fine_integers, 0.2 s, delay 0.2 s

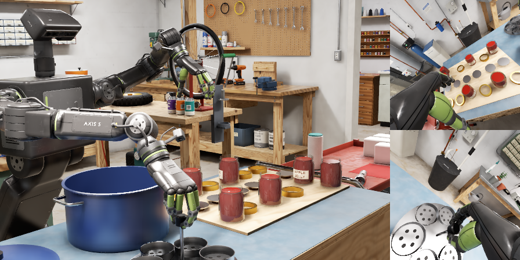R 720 -250 996, 0 -1 -100, 98 -18 0, 18, tips 15 28 124, 24 61 125, 6 61 125, -9 40 60, -21 39 54. L 366 351 1197, 0 0 -100, -100 0 0, 96, tips 15 12 123, 21 -106 124, 4 -106 125, -13 -107 122, -28 -104 102. Base. Camera 1327 -1119 1383, -54 83 -17, 84 54 -3
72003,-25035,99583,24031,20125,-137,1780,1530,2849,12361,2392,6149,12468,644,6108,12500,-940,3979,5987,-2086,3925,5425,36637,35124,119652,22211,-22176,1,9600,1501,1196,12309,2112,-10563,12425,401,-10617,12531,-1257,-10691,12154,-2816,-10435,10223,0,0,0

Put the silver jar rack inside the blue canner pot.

71994,-24998,105596,23557,20658,-65,275,1751,5612,11265,2143,4811,12024,544,4711,11906,-1038,4081,5745,-2084,4025,5229,36599,35097,119680,22216,-22183,13,9600,1501,1195,12310,2112,-10562,12425,401,-10616,12531,-1257,-10692,12153,-2816,-10435,10224,1,-2,-1
